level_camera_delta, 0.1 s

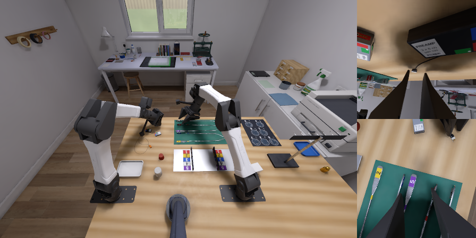R 19 558 535, -45 86 -22, -45 0 89, 44. L -140 631 565, 50 73 47, -66 -2 75, 22. Camera 1517, 0 72 70, 100 0 0

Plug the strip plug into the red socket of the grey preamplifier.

R500500500500500500501 L505498500501501500500
